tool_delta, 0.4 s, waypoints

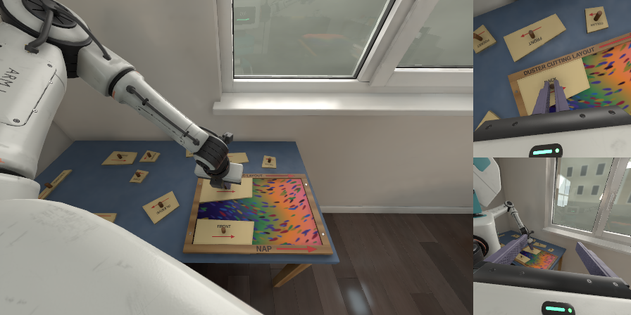R 435 64 -88, -47 13 87, 88 8 46, 128. L -39 499 344, 7 94 32, 98 0 -20, 12. Base. Head 26 46. Camera 533, 0 72 70, 100 0 0

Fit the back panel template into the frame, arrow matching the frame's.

R500500500 L500499501500500500520 B500500500 E499499
